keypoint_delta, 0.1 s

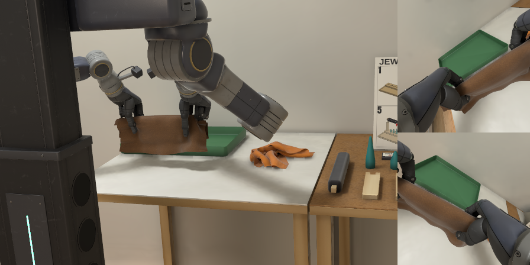R -54 384 1615, -14 99 1, 35 4 93, 16, tips 15 24 125, 24 56 125, 4 55 127, -10 43 56, -22 42 51. L -214 383 1677, 11 99 -8, -37 -4 -93, 0, tips 16 -35 124, 24 -52 126, 6 -48 123, -10 -43 55, -22 -42 51. Base. Camera 1281, -2 24 97, 100 7 0

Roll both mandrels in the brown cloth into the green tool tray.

R500499499505501515494500487t502525493i498491496m501487493r500500500l500500500 L500499499502500504499500496t501483494i497510496m500505497r500501500l501501500 B508497500
